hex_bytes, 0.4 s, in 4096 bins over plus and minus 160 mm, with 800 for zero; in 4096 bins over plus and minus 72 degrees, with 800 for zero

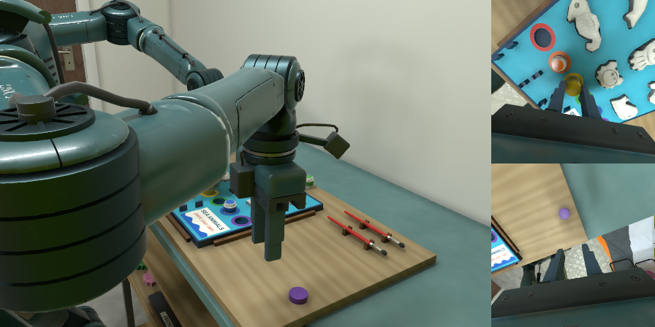R 29 295 455, 0 100 0, 36 0 -93, 33. L -78 367 808, 0 100 0, 97 0 -25, 27. Base. Camera 431, 0 38 93, 100 -1 0

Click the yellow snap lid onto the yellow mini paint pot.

800800800800800800B3C801801871800800800D6B800800800
